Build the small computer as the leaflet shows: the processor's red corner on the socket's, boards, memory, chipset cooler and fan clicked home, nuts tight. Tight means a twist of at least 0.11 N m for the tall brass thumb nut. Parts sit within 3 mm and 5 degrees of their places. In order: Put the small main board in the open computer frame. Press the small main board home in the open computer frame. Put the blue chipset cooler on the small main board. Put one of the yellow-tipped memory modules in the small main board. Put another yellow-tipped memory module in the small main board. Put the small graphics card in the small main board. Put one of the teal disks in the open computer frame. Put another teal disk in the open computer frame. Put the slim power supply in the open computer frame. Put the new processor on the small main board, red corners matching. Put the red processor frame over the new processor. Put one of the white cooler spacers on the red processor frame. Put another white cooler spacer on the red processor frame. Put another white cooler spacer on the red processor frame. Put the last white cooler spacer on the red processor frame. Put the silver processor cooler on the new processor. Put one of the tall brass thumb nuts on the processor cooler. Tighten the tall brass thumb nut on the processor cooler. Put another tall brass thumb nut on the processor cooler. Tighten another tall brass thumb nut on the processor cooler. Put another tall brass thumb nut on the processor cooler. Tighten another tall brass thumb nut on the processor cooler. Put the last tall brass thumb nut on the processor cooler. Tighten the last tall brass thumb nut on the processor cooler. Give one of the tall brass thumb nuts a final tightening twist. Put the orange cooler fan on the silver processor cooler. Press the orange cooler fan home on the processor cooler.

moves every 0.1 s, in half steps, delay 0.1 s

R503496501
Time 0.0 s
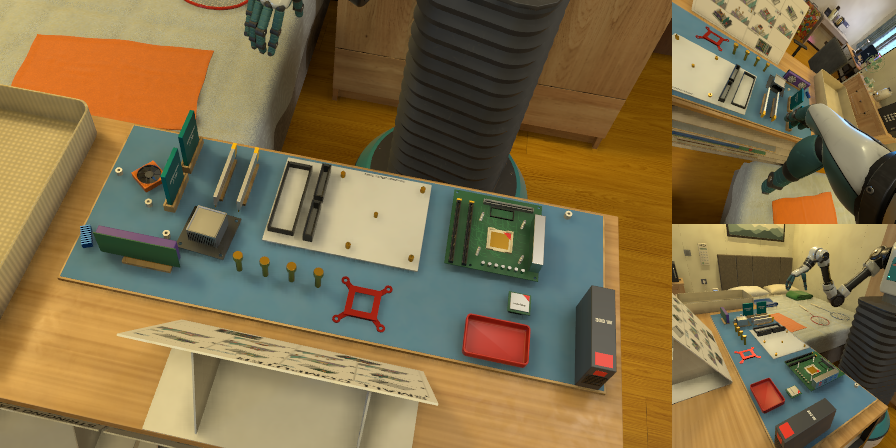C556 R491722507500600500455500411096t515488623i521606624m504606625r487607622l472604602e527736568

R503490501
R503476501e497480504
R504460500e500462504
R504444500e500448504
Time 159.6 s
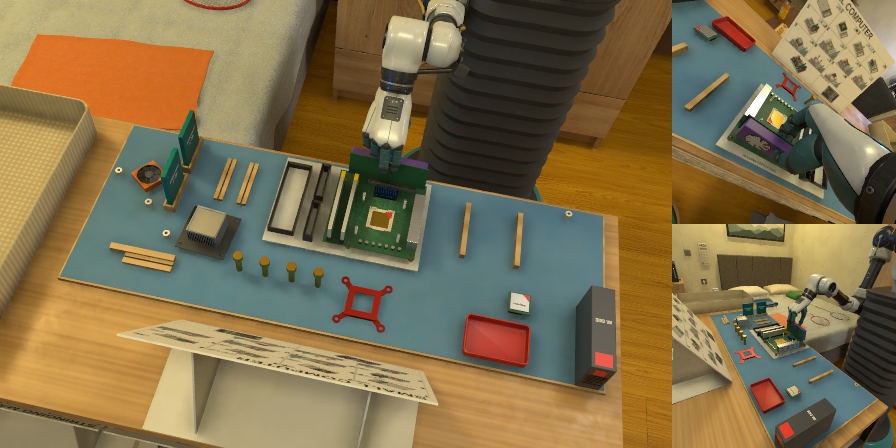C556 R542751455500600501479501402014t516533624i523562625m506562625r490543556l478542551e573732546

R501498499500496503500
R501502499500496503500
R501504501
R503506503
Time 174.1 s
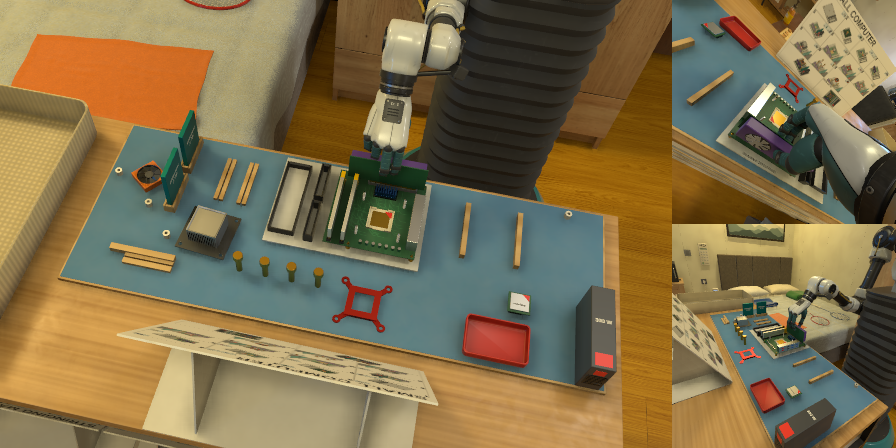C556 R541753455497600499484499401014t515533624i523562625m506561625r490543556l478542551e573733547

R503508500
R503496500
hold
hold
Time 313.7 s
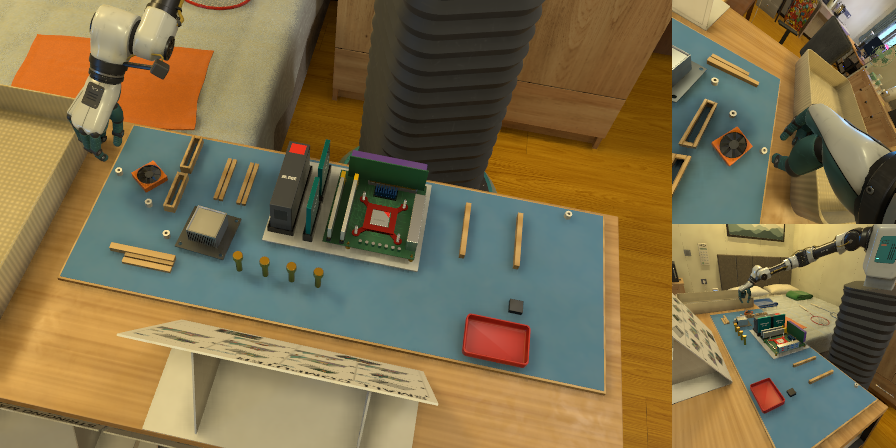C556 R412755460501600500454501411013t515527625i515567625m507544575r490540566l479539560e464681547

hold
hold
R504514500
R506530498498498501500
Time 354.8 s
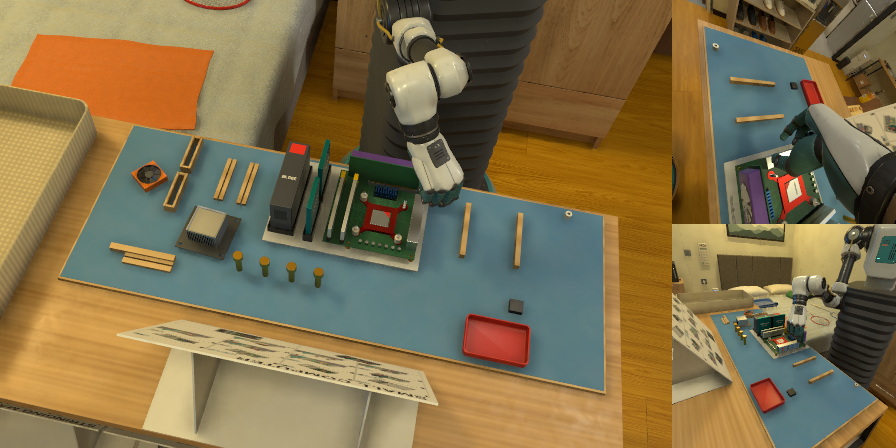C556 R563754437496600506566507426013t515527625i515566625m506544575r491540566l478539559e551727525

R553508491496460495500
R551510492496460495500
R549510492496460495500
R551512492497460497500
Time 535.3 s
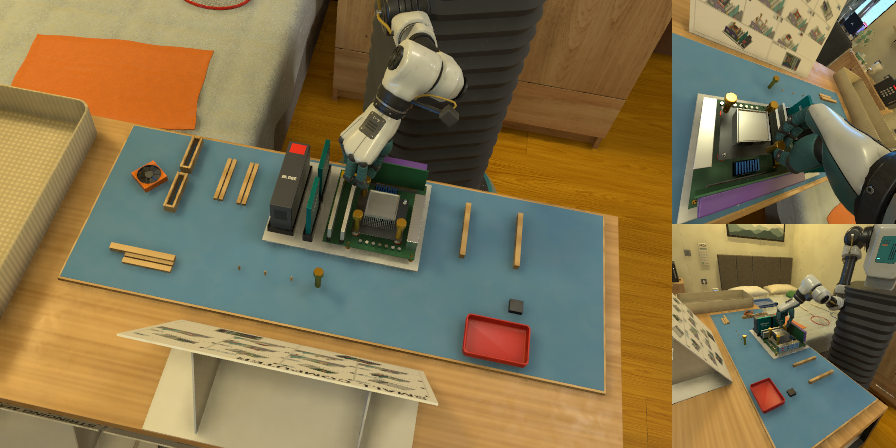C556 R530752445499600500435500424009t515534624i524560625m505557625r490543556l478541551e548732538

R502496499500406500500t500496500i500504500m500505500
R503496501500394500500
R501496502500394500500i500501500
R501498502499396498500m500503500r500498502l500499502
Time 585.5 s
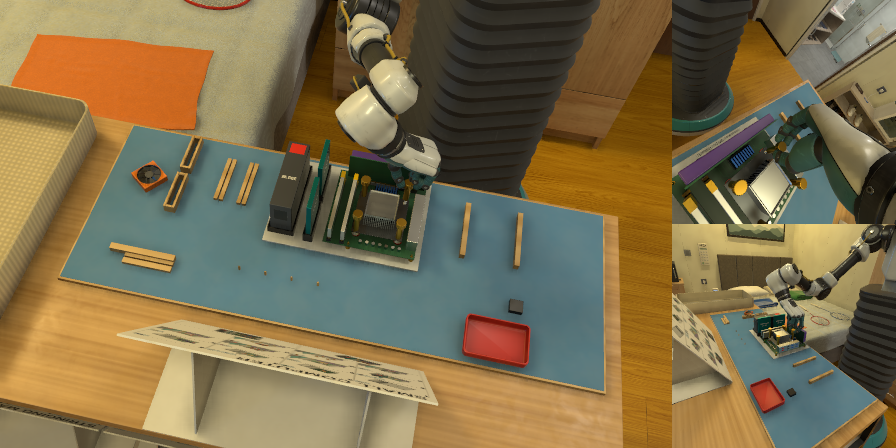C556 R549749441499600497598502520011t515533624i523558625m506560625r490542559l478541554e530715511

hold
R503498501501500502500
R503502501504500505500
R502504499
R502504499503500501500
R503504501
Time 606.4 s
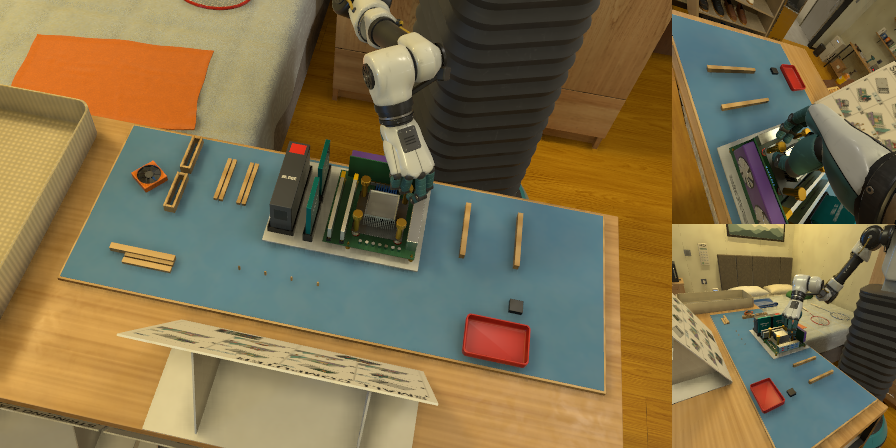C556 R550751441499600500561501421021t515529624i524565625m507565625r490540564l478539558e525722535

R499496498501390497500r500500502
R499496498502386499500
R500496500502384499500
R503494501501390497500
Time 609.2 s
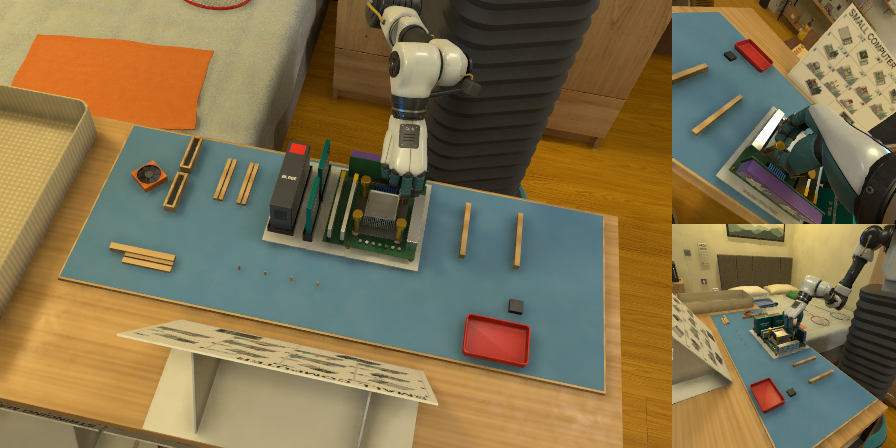C556 R549751440501600500477500403009t514533624i524558625m506557625r490541557l478541552e552733538

R505496502501608502500r499501499l500501499
R507496501501608502500
R506496500500606500500
R506496500500606500500r500501499l500500499
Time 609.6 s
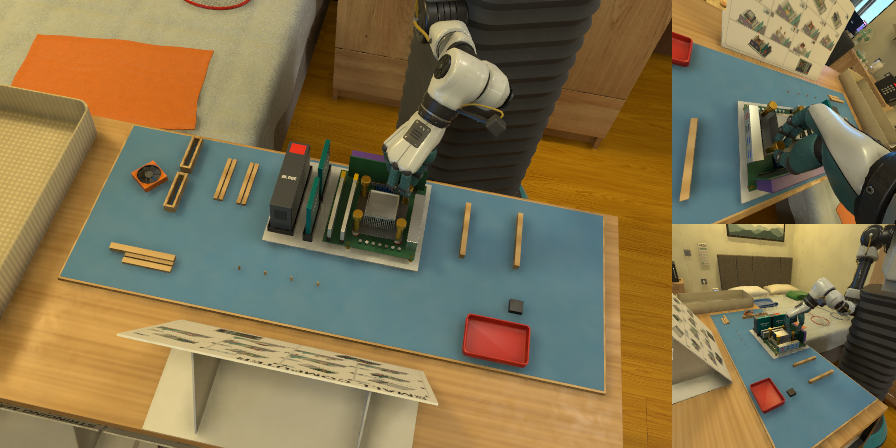C556 R549751441500600500417500444009t514533624i524558625m506557625r490542556l478542551e572731530

R506496500500606500500
R506496500502600499500
R504494500502566499500
R504494498500528500500
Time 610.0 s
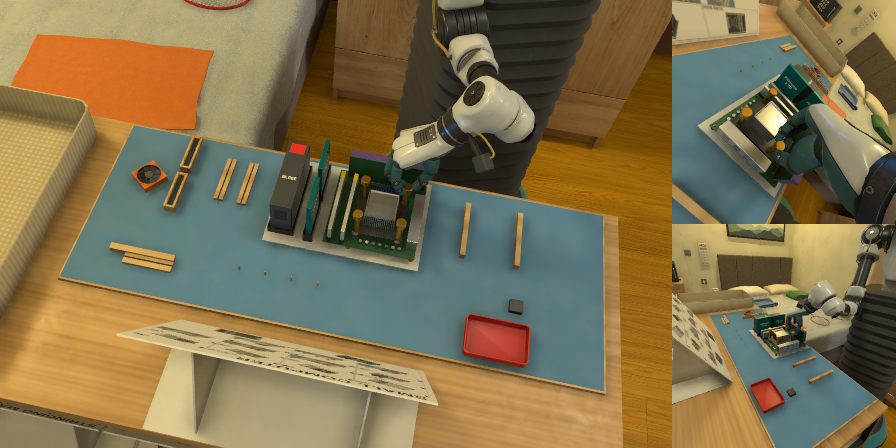C556 R549751441500600500400500505009t514533624i524558625m506557625r490543556l478542551e577726516

R504494500500506500500
hold
hold
R504494498500484500500t502507498i499496499m500496498
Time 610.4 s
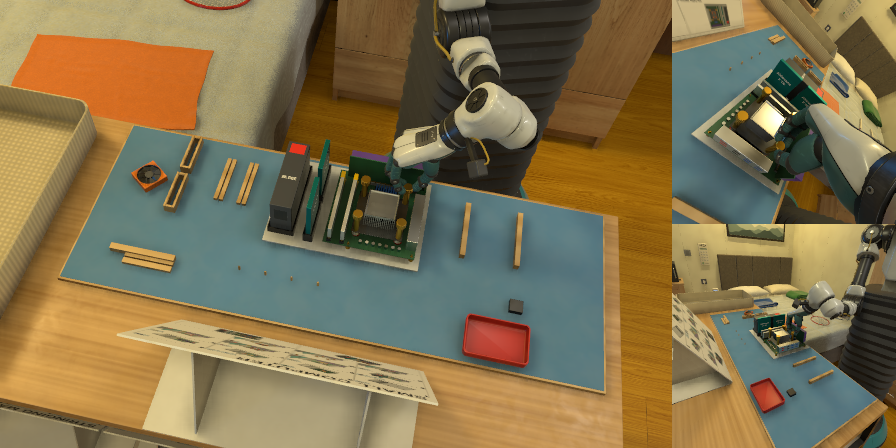C556 R549751441500600500400500508009t514533624i524558625m506557625r490543556l478542551e577726516

R504496498500464500500t499500500i500499500m500500501
R504496500500430500500t500498500i500502500m500502500
R504496500500402500500t500496500i500504500m500504500
R503496501500386500500
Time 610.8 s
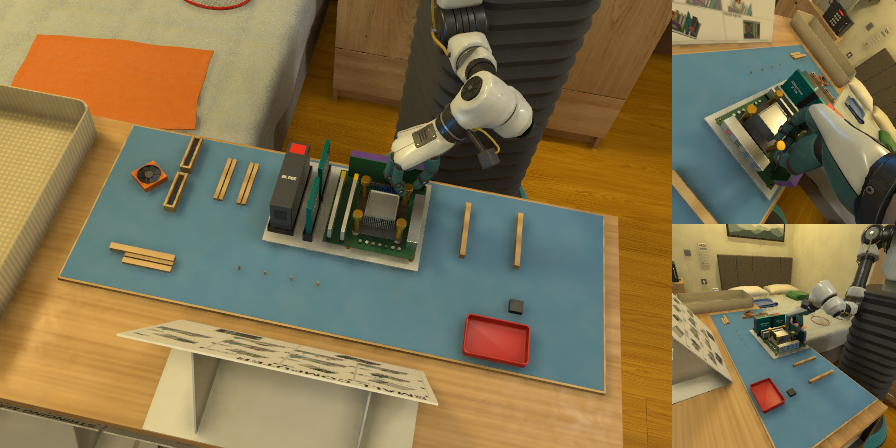C556 R550751441500600501406500465014t514531624i524561625m506560626r490543556l478542551e575730525

R503496501497384499500t500499500
R501498502497384499500m500501500
R501498502498384501500
R501496502500388500500
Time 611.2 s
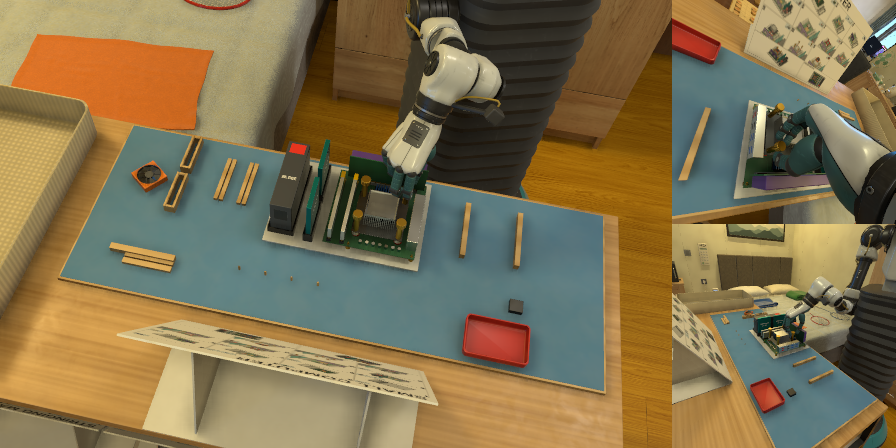C556 R549751440500600500462500407017t514530624i524563625m506562625r490543556l478542551e559733537

R503496501500392500500m500503500r500499502l500499501
R503498501499394498500t501499500i500501500r500499504l500498504
R503498501501394497500r500498508l501497504
R501496502501394497500i500501500r500499506l501499505
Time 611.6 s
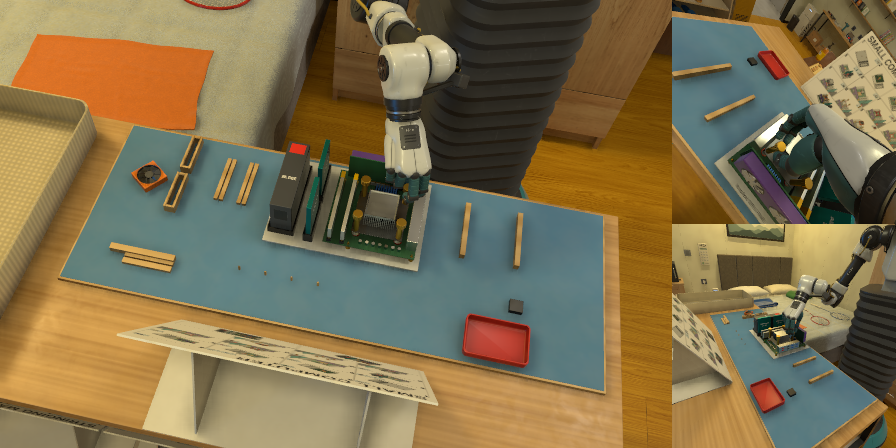C556 R550751441499600500536500407020t515530624i524564625m506565625r490541560l478540554e531726538

R500496500501392497500i500501500
R500498500501390497500r500500502l500500503
R500496500502386499500r500500502
R502496499502384499500r500500502l500500502
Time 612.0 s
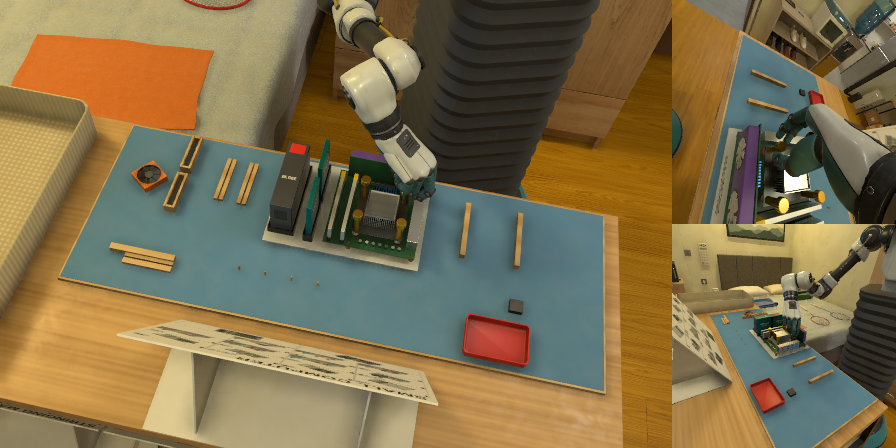C556 R549752441499600500591501459020t515529624i524565625m506565626r490540564l478539558e522717525

R502496499502384499500
R504494498501406497500l501500501
R503494501501452497500
R502494504502486499500
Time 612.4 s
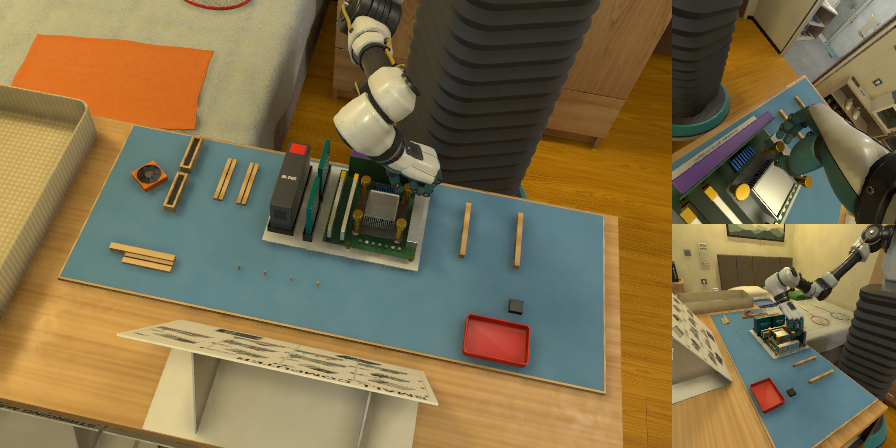C556 R550751440501600499598499519020t515529624i524565625m506565626r490541566l479539559e532715510

hold
R500496504501500502500
R501498502
hold
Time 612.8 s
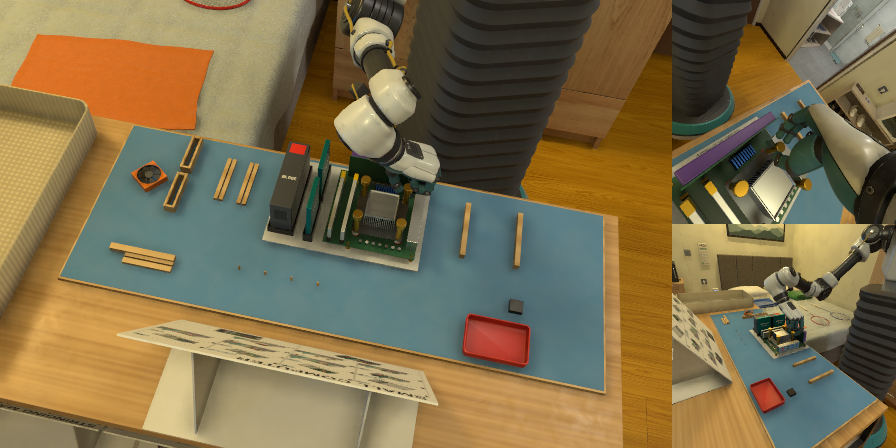C556 R549751440500600500598500520020t515529624i524565625m506565626r490541566l479539559e532715509

hold
hold
R501496502500502500500t500503501i500495500m500495500
R501496502500504500500
R502498504500504500500t500504500i500495500m500494500
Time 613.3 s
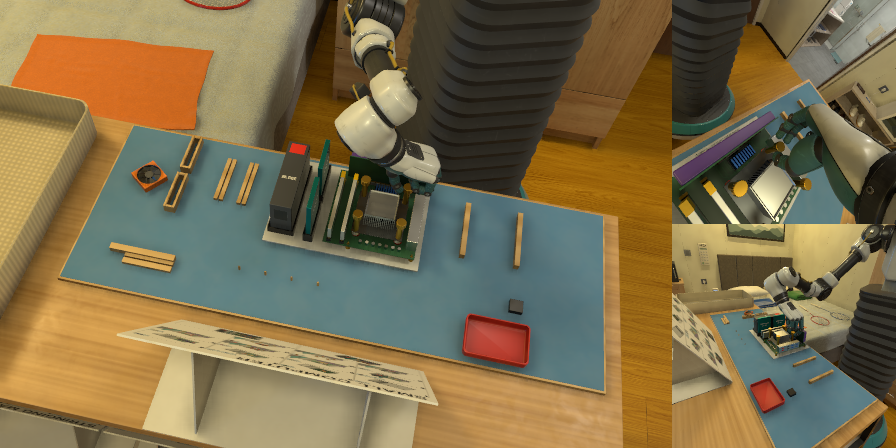C556 R549751440500600500598500519017t515530624i524562625m506562626r490541566l479539559e532715510

R503498503500506500500t500506500i500495500m500494500
Rt500501500i500495500m500494500
R501496502500512500500m500500499
R501498502500544500500t501508498i499497499m500497498
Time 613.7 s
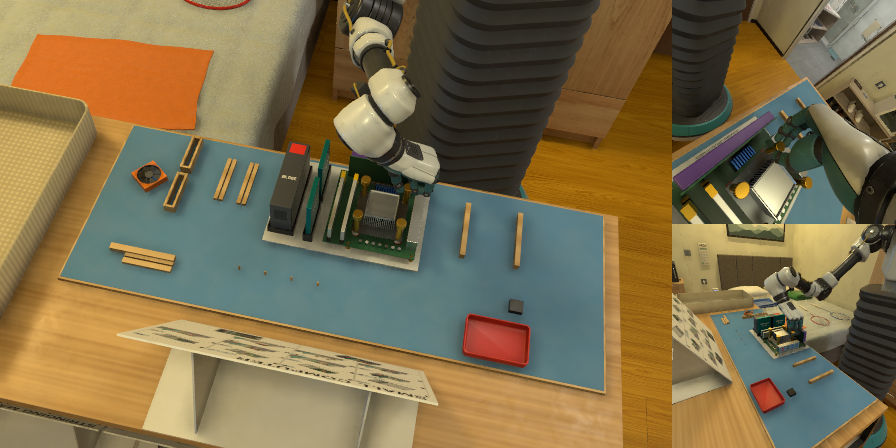C556 R550751440500600500599500516012t515531625i524558626m506557627r490541566l479539559e531715511

R499498503500582500500t502515496i498496498m500494497r500500497l500500498
R500498504500602500500t502518494i498494497m500493497
R502498504500604500500t502517494i498492497m500492497r500500497l501500497
R503498503500606500500m499492496r500500497
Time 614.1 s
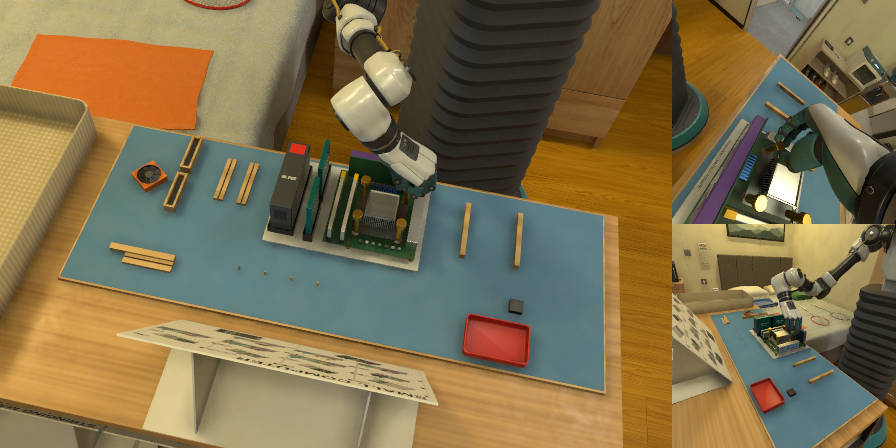C556 R549751440500600501592500461009t514534624i524559626m506558626r490540563l479539557e522717527

R506496504498606501500i498491497m499491496l501501498
R505496502498606501500r500500497l500500498
R505496502498608501500
R505496502500608500500t504516495r500501497l500500498
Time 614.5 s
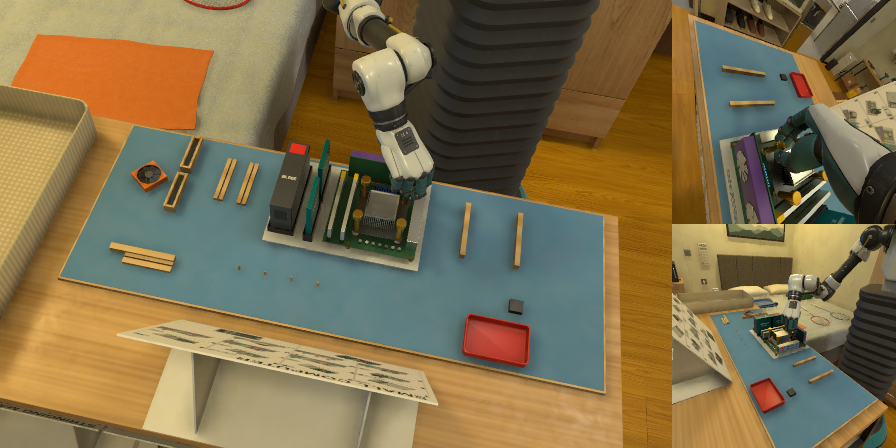C556 R549751440501600500541500409009t514534624i524558626m506557625r490540560l479540555e531726538

R504496500501606502500
R504496500501606502500
R504496500501608502500m500492497r500501498l500501498
R504496500501608502500
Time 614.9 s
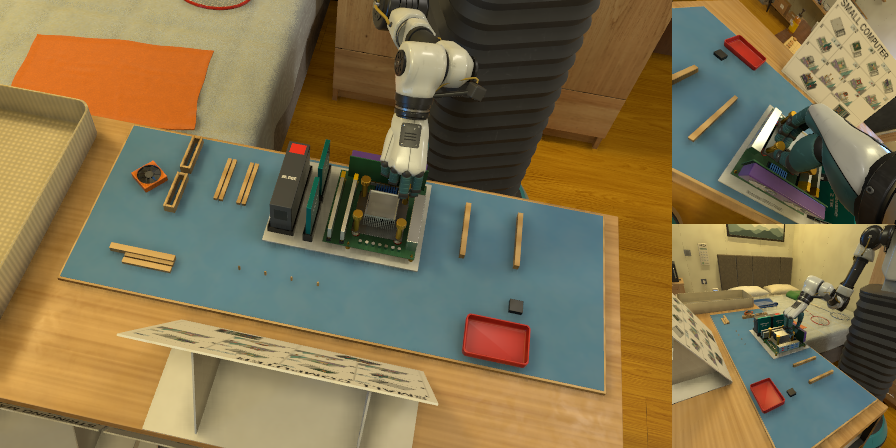C556 R549751441501600500468500405009t514534624i524558626m506557625r490541558l479540553e559733537

R504496500501608502500
R504496500501606502500t502516495r499501499l500501499
R504496500502608499500
R504496500502606499500
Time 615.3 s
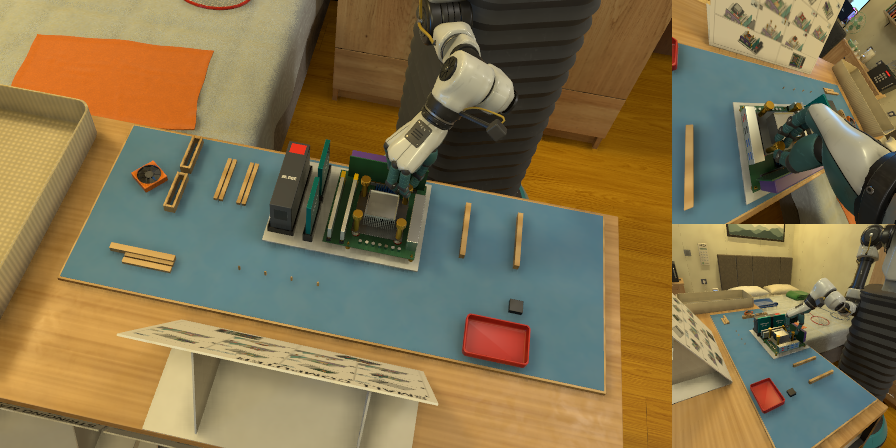C556 R549751441500600499412500453009t515534624i524558626m506557626r490542556l478541551e574730526

R504496500503600501500
R504496500501564502500
R504496500501528502500
hold
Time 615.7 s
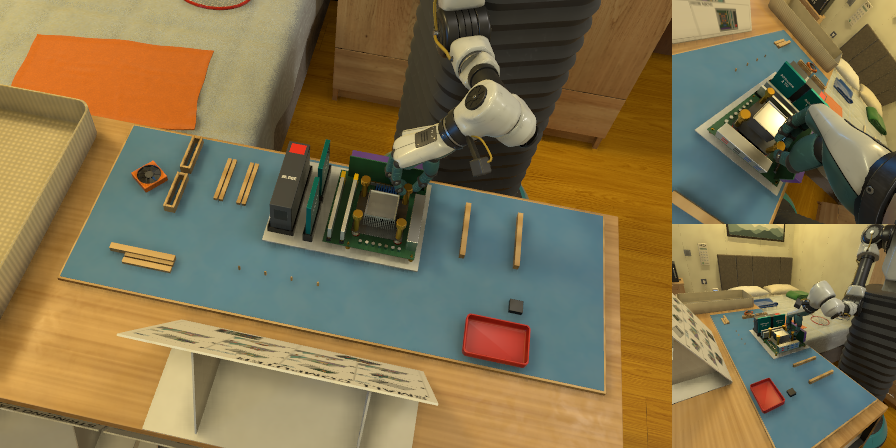C556 R549751440500600500400500507009t514534624i524558626m506557626r490543556l478542551e577726516

hold
R503496501499484498500t502512496i499493497m500494497
R503496501499464498500t501504499i500498499m500498499
R503496501500430500500t500499500i500501500m500501500
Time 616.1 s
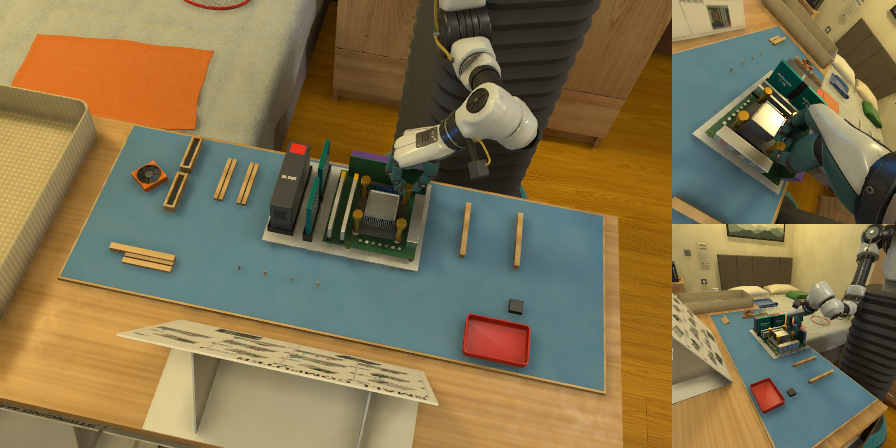C556 R549751440500600500400500497010t515533625i524559625m506557626r490543556l478542551e577727518

R503496501500402500500t499497500i499503500m500503500
R503496501500388500500t500495500i500505500m500505500
R503498501498384501500t500495500i500506500m500508500r500500503l500499504
R501498502498384501500t501498500i500504500m501507499r500499504l500499503
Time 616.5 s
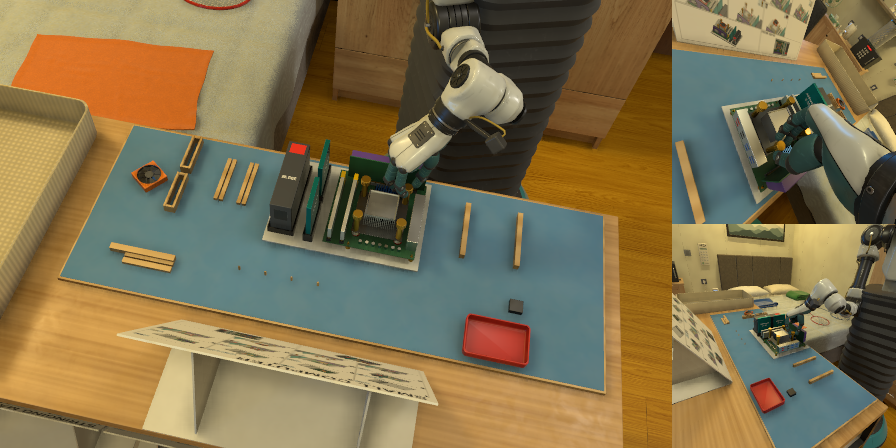C556 R550751440500600500422501438018t514530625i524563626m506562626r490543556l478542551e570732532

R501498502500384500500i500501500m501503500r500498507l501498506
R501496502500388500500m500499500r500499504l501499503
R501496502499394498500m500498500r500501503l500500503
R501498502499396498500r500500502l500500502
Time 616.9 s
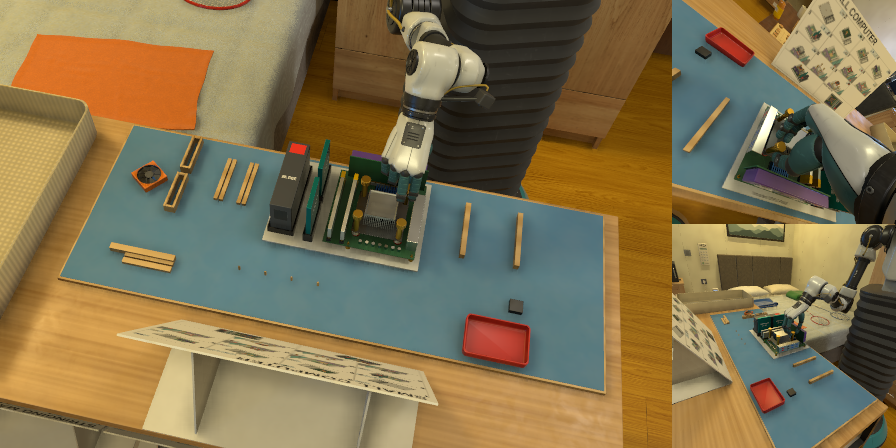C556 R550751440499600500491500400022t515528625i524565626m506566626r490541563l478540557e545731539

R501498502500394500500r500500502
R501498502502394499500
R500496500501392497500r500500501l501500501
R500496500501390497500r500499501
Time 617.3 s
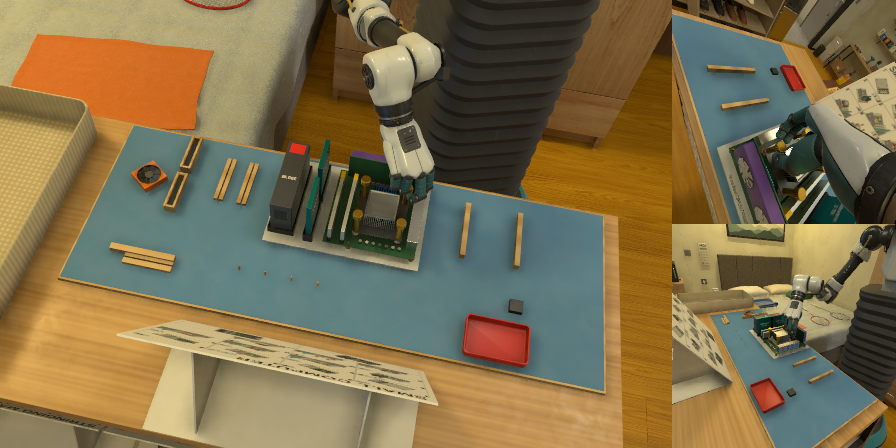C556 R550751441499600500561501421022t515528625i524565626m506565625r490541565l478539558e523721533

R500498500502388499500
R500496500502386499500r500499501
R500496500502384499500
R502494499502408499500
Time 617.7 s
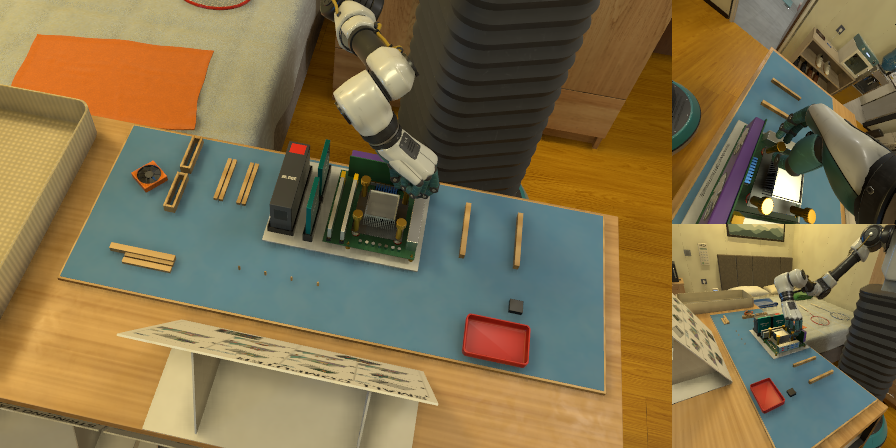C556 R549751440499600499599500488022t515528625i524565626m506565625r490540566l479540559e528716515

R503494501504450498500
R500496504
hold
hold
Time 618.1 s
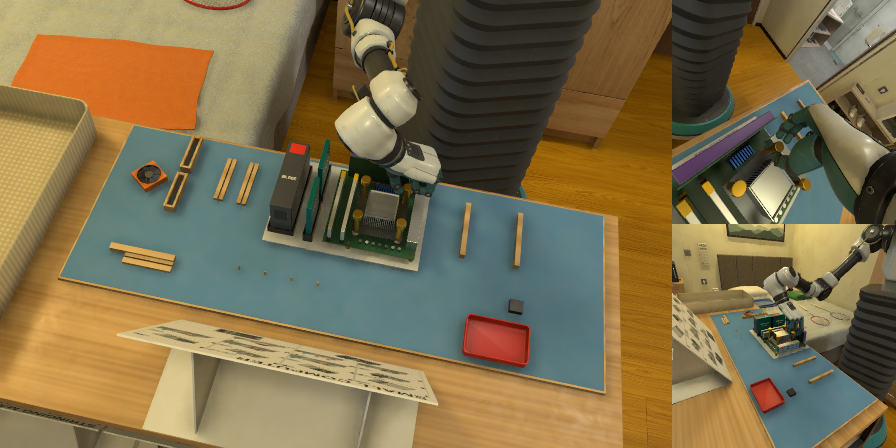C556 R550751440501600500598499521022t515528625i524565626m506565625r490540566l479540559e532714509

hold
hold
hold
R503498501
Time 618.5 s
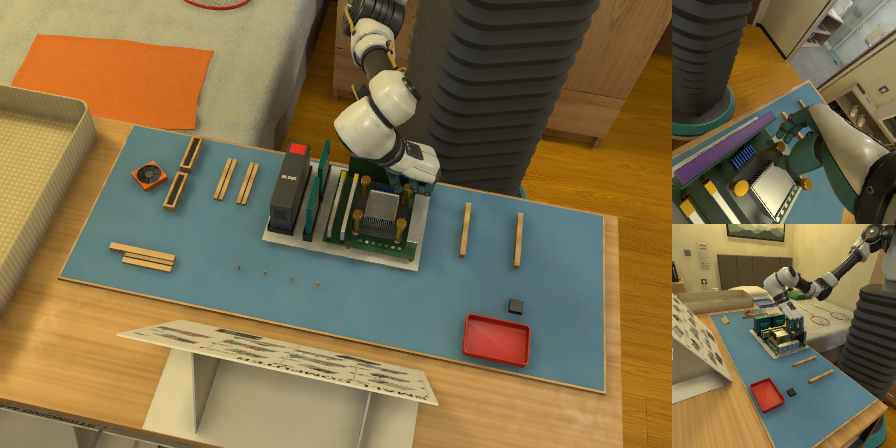C556 R549751440500600501598500520022t515528625i524565626m506565625r490540566l479540559e532714509

hold
hold
hold
R501496502498502501500t500505500i500494500m500495500
R501496502498504501500
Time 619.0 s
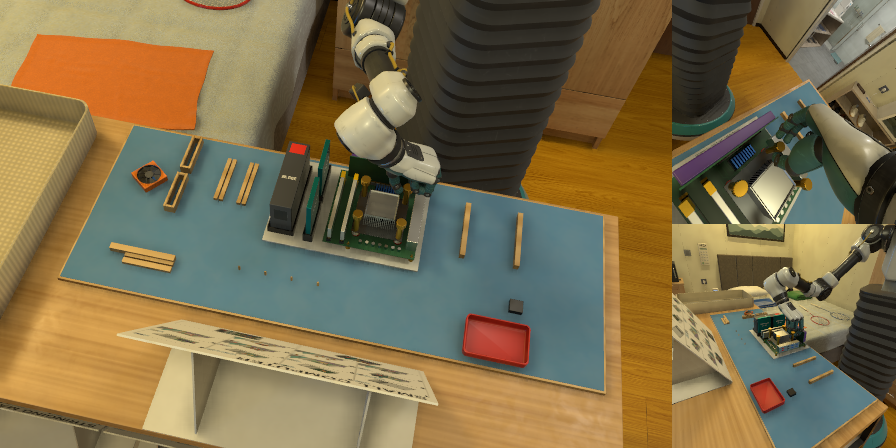C556 R549752440500600501598500520021t515529625i524565626m506565625r490540566l479540559e532715509

R502496504500504500500t500505500i500494500m500495500
R502496504500506500500t500500499i500494500m500495500
R502496504500506500500i500499500m500495500
R502496504500512500500t500503499i499498499m500499499
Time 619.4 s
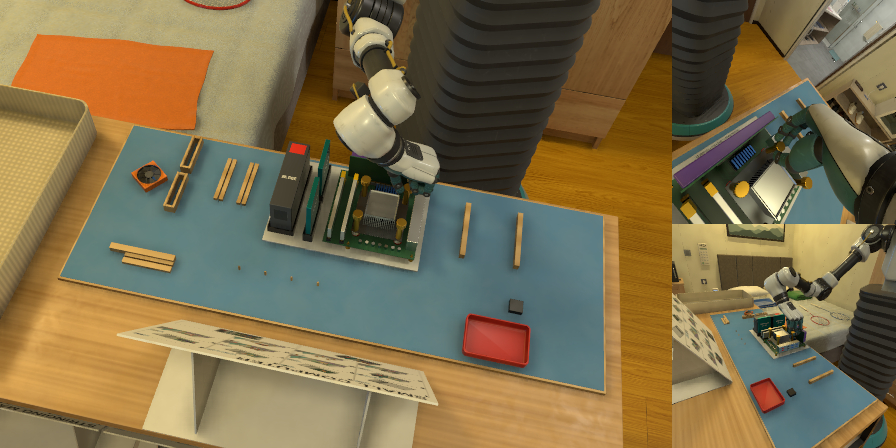C556 R549751440500600500599500516013t515531625i524558626m506559626r490540566l479540559e531715510

R501496502500544500500t501510498i499496498m500498498r500500499
R501498502500580500500t501515497i499494498m500496497r500500497l500500497
R502496504500600500500i499493498m500495498
R502496504500606500500t502514496i498492497m499493497r500500497
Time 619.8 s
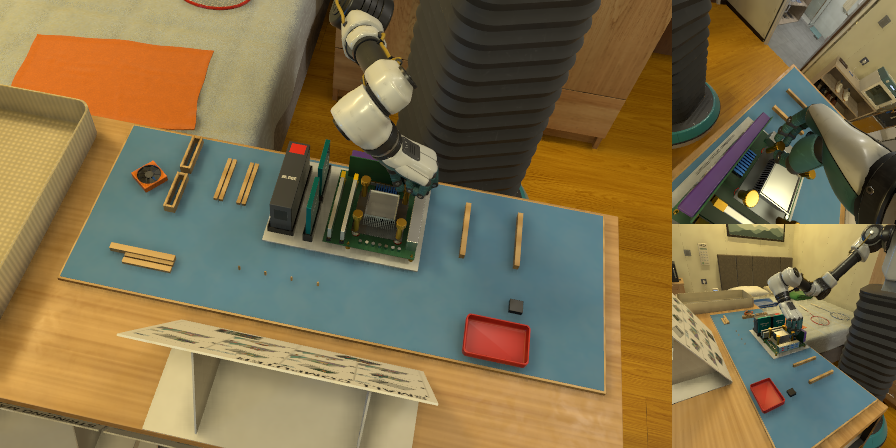C556 R549751440500600501598500478010t514534624i524558626m507559625r490540564l479540558e523717523

R503498503498606501500t504514495i498491497m499492496r500500497l501501498
R503498503498604501500t504515495m499491496l501501498
R504496500498606501500r500500497l501501498
R504496500500606500500r500501497l500500498
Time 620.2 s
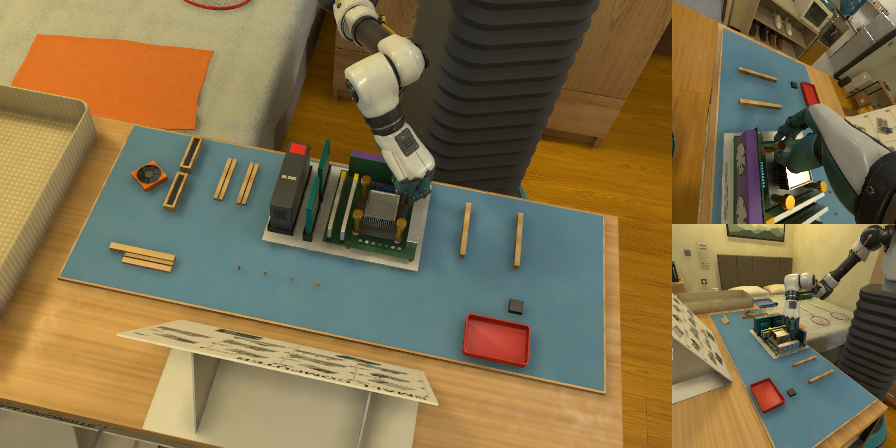C556 R549751441500600500558500418009t514535624i525558626m506559625r490540561l479540555e526723537

R503496501500608500500
R503496501501606502500t504515495r500501497l500500498
R503496501502608504500
R503498501502608504500
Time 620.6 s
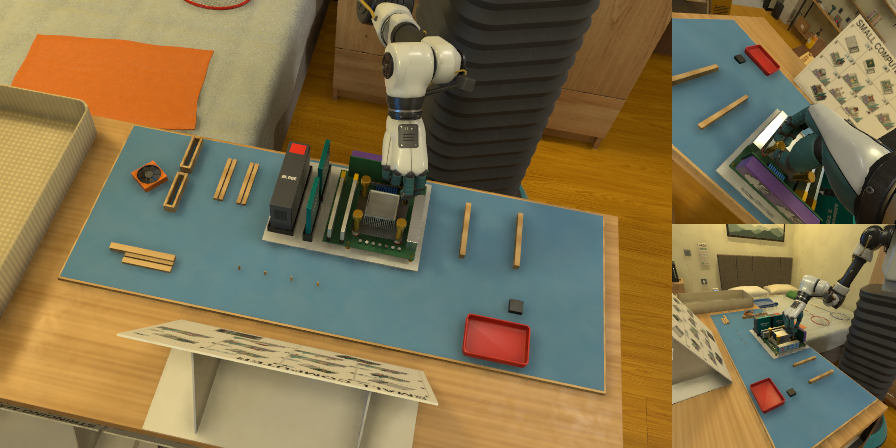C556 R549751441501600500486500401009t514534624i525558626m506559625r490541558l479541552e552733538

R503496501501606502500r500501499l500501499
R503496501503606501500
R503496501503606501500
R504496500503608503500i497490496r499502499
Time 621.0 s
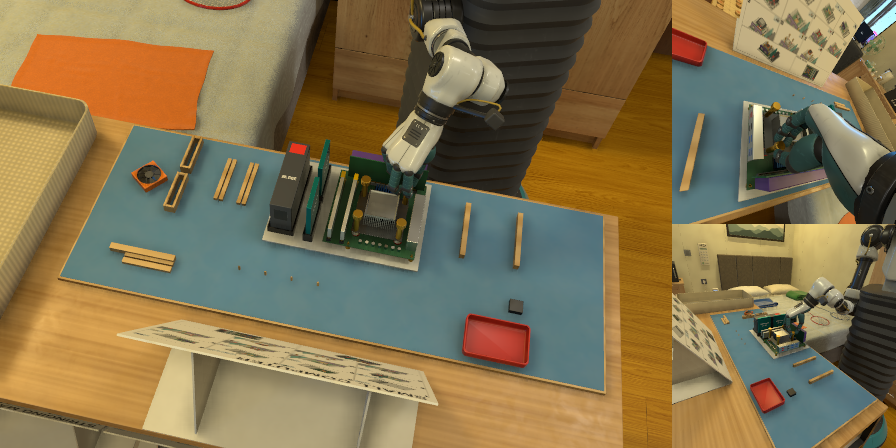C556 R549751441501600499422501437009t515534624i525558626m506558625r490542556l478542551e572731530

R504496500501606502500t503513496i497491497m500494497
R503496501501600502500t503515495m500493497
R503496501501564502500
R503496501502526499500i498490496
